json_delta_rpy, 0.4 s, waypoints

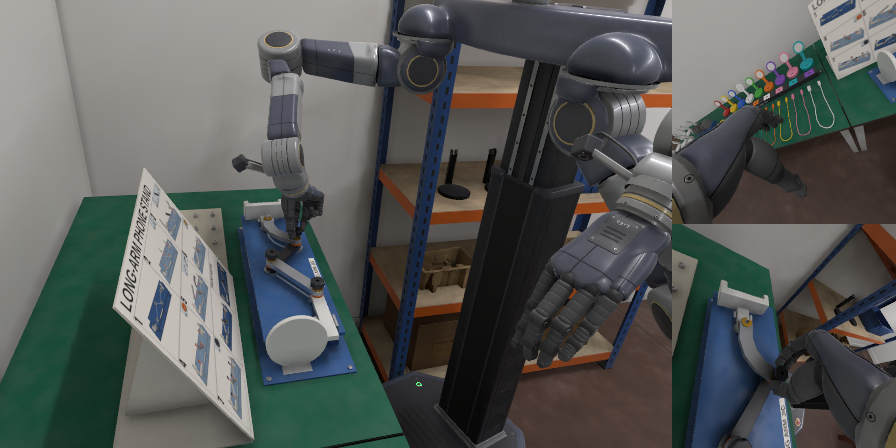R 363 -215 100, -1 0 -100, -73 -68 0, 23, tips 15 25 125, 24 62 126, 6 64 126, -10 41 66, -22 39 59. L 337 398 279, 0 0 -100, -100 0 0, 96, tips 15 12 123, 21 -106 124, 4 -106 125, -13 -107 122, -28 -104 102. Base. Camera 781 628 613, -47 -75 -47, -87 50 6

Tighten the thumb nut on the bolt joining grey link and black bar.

{"right": {"position": {"x": 0.3, "y": 0.9, "z": -0.4}, "rotation": {"roll": 0.0, "pitch": 0.0, "yaw": -0.2}, "grip": 0.06, "thumb": {"thumb_x": 1.2, "thumb_y": 14.2, "thumb_z": -3.7}, "index": {"index_x": -0.8, "index_y": -4.4, "index_z": -2.0}, "middle": {"middle_x": 0.1, "middle_y": -4.6, "middle_z": -2.4}, "ring": {"ring_x": 0.0, "ring_y": 0.0, "ring_z": -3.0}, "little": {"little_x": 1.1, "little_y": 0.2, "little_z": -3.4}}, "left": {"position": {"x": 0.4, "y": -0.3, "z": 0.0}}, "base": {"forward": 0.5, "left": -0.4, "turn_left": 0.0}}
